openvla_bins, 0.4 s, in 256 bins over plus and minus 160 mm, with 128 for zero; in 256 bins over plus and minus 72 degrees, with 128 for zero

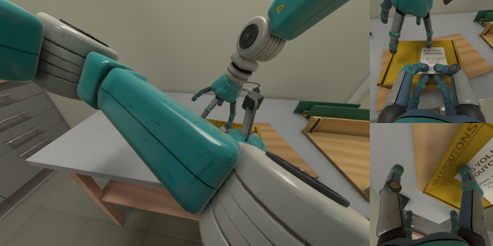R 86 -38 408, -32 61 73, -60 46 -65, 126, tips 0 -73 123, 72 0 123, 0 73 123, -73 0 123. L 112 48 288, 27 -6 96, 79 -56 -26, 18, tips 0 16 123, 15 0 123, 0 -16 123, -16 0 123. Base. Head 17 35. Camera 321, 0 -81 -58

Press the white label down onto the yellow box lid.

128 128 128 128 128 128 255 128 128 128 128 128 128 128 128 128 128 128 128 124 135 116 116 124 132 37 128 128 128 128 128 128 128 128 128 128 128 128 128 128 128 128 128
